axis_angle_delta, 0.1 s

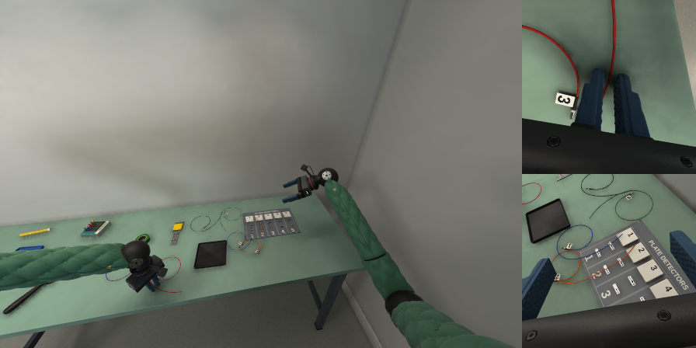R 805 -242 241, 26 83 -50, 95 -30 0, 110. L 582 349 12, 0 0 -100, -81 59 0, 12. Base. Camera 151 -13 759, 85 -14 -52, -16 -99 0

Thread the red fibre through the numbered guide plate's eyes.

right position: 0.0 0.0 0.0
left position: 0.0 0.0 -0.2; rotation: -0.54 -0.80 0.26 0.1; gripper: 0.9
base: 0.0 0.0 0.0
